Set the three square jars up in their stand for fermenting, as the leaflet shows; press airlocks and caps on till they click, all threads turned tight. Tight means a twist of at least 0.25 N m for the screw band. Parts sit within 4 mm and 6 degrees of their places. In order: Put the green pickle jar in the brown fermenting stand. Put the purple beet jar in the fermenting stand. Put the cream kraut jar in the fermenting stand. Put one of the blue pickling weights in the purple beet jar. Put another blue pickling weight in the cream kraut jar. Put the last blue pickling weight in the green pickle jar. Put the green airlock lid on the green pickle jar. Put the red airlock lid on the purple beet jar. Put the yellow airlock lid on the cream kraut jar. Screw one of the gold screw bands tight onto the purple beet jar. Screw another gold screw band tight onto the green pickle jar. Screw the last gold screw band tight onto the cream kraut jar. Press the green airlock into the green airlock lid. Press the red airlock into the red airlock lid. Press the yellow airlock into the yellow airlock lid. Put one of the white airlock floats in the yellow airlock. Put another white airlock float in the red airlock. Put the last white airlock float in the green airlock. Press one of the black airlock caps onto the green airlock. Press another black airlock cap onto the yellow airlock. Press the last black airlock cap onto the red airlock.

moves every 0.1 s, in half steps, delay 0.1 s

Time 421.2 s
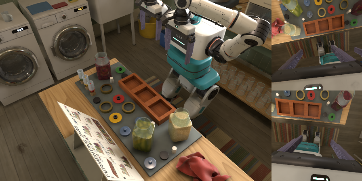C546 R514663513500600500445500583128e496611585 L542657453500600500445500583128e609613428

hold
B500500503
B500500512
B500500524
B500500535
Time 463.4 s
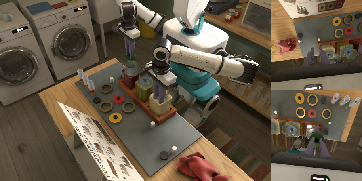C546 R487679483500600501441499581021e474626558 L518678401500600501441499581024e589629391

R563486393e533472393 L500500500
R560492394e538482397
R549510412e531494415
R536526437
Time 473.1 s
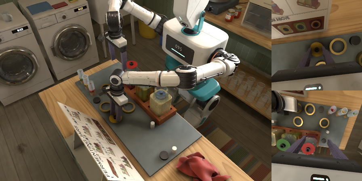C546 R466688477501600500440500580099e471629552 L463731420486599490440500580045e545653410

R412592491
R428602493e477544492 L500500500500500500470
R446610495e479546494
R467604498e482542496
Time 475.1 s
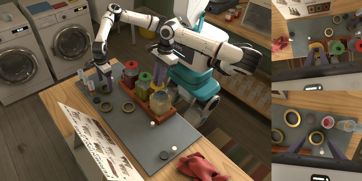C546 R446724475500600500440500580099e462647548 L519678428485598489440500580021e591622396

R500502500 L514506503501500498500
hold
hold
R502518501 L499522497
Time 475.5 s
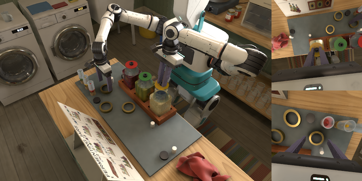C546 R446725475500600500440500580099e462647548 L523679429486598490441500580021e595622395

R502536501 L499544497
R500542500 L498544499
R500536500 L500530500
R500520500 L500514500
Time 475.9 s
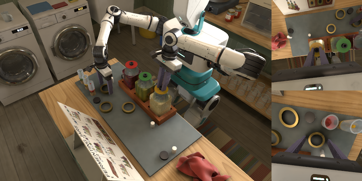C546 R446732475500600500440500580099e461650548 L523687429486598490440500580021e594625393

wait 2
R500500500500500500460 L500504500500500500511
R500500500500500500460
R500500500500500500460
hold
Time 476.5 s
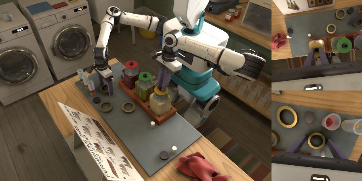C546 R446733475500600500440500580095e460651548 L523688429486598489440500580021e594625393

R500500500500502500460
R500500500500502500460
R500494500500498500490 L500500500
R500466500500492500490 L500484500501490498500
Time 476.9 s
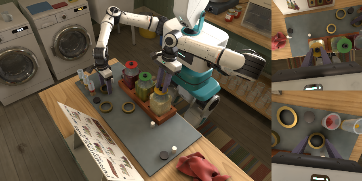C546 R446733475500600500441500581074e460651548 L523688429486598489440500580032e594625393

R500434500500486500490 L498466495501474498500e499478519
R500404500500476500500e513460505 L492464480503446499500e495472524
R500386500500468500500e516456502 L487474465505418498500e487474525
R503380499500464500500e518458498 L482484457505406498500e480478525
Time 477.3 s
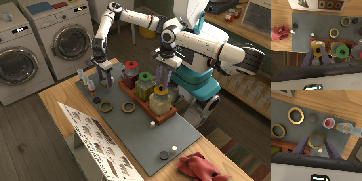C546 R446717476500600499430500571074e462646549 L522682426491599488419500559032e593622396

R506384500502462501500e517460494 L479488452505402498500e479484522
R525388503502456501500e519460494 L478490449506400500500e479490518
R547398505502452501500e520462499 L476494449506400500500e477494515
R576422507502450501500e518468509 L473496445506402502500e476496513
